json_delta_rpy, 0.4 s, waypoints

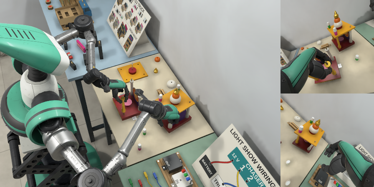R 506 -299 222, -1 0 -100, 98 18 -1, 31, tips 15 23 124, 23 70 126, 6 70 125, -10 40 66, -21 39 60. L 394 -55 146, 9 -24 -97, -98 -18 -5, 7, tips 15 -34 124, 24 -56 125, 7 -55 125, -10 -43 56, -22 -42 51. Base. Camera 126 -907 1265, 25 59 -77, 92 -39 0

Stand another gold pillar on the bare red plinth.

{"right": {"position": {"x": 0.0, "y": 0.0, "z": 0.4}, "thumb": {"thumb_x": 0.2, "thumb_y": 0.4, "thumb_z": 0.0}, "index": {"index_x": 0.9, "index_y": -0.9, "index_z": 0.0}, "middle": {"middle_x": 0.0, "middle_y": 0.2, "middle_z": 0.0}, "ring": {"ring_x": -0.1, "ring_y": 0.1, "ring_z": -0.3}, "little": {"little_x": -0.4, "little_y": 0.9, "little_z": -1.3}}, "left": {"position": {"x": -0.8, "y": 0.0, "z": -4.4}, "rotation": {"roll": -0.1, "pitch": -0.1, "yaw": -0.1}, "grip": 0.00, "thumb": {"thumb_x": 0.8, "thumb_y": -10.6, "thumb_z": -3.2}, "index": {"index_x": -1.6, "index_y": 5.4, "index_z": -1.8}, "middle": {"middle_x": -0.6, "middle_y": 6.5, "middle_z": -3.2}, "ring": {"ring_x": -0.2, "ring_y": -0.3, "ring_z": -0.1}, "little": {"little_x": 0.4, "little_y": 0.0, "little_z": -0.1}}, "base": {"forward": -0.1, "left": 0.1, "turn_left": 0.0}}
